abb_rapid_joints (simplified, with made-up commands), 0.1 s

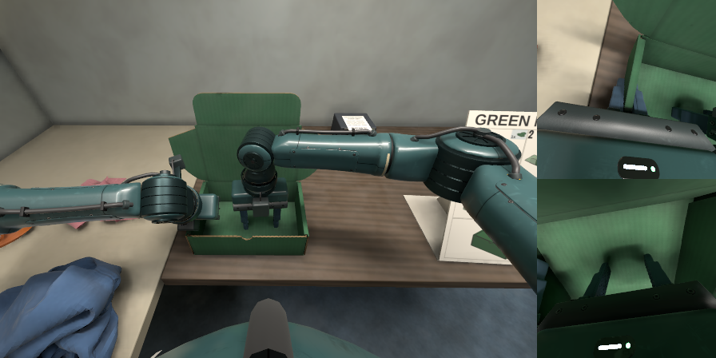R joints 84 11 -94 89 83 -85 73, 438 18 15, 1 0 -100, 8 -100 0, 59. L joints 77 47 -94 125 40 -79 84, 461 156 25, 57 0 -82, 1 -100 0, 10. Torso joints 310. Base. Head 0 42. Camera 109 -1 445, 75 0 -67, 0 -100 0
T_ROB_R: MoveAbsJ [83.8,11.2,-94.0,88.6,83.5,-84.6,73.2], v10, fine, tool0;
T_ROB_R: g_MoveTo 59.3;
T_ROB_L: MoveAbsJ [76.8,47.3,-94.2,124.8,40.3,-78.6,84.4], v10, fine, tool0;
T_ROB_L: g_MoveTo 10.0;
Set_torso [310.3];
Set_base [0.0,0.0,0.0];
Set_head [0.0,42.0];

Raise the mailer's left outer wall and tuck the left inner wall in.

T_ROB_R: MoveAbsJ [82.9,10.9,-94.6,87.8,83.1,-83.8,72.7], v80, fine, tool0;
T_ROB_R: g_MoveTo 59.6;
T_ROB_L: MoveAbsJ [74.9,46.7,-95.7,123.6,36.7,-77.5,85.7], v150, fine, tool0;
T_ROB_L: g_MoveTo 8.8;
Set_torso [308.2];
Set_base [0.1,-0.1,0.0];
Set_head [0.1,41.9];
